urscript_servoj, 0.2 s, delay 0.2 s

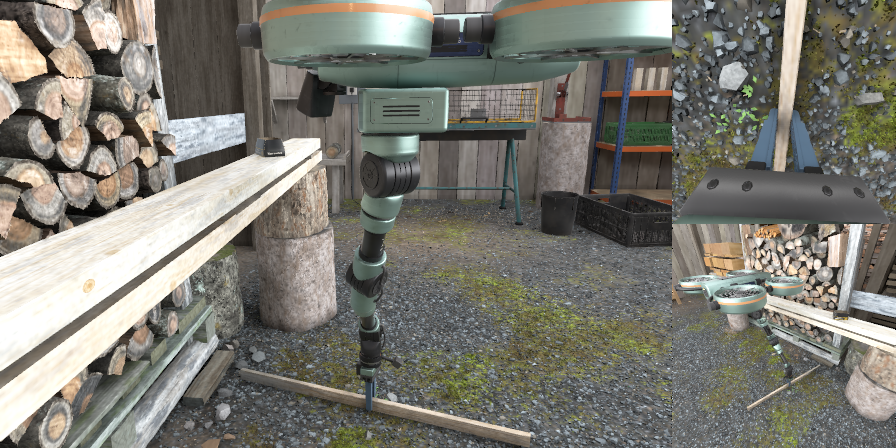R joints 54 23 70 29 -33 -43 -80, 109 -305 20, 0 0 -100, 29 96 0, 18. Torso joints 152. Camera 61 987 919, 11 -96 -25, -99 -11 -2
servoj([0.9399, 0.4050, 1.2152, 0.5090, -0.5767, -0.7446, -1.3909])
rq_move(199)
set_torso([0.152])

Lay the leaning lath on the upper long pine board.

servoj([0.3947, 0.1885, 1.1979, 0.9706, -0.2044, -1.0497, -1.0892])
rq_move(255)
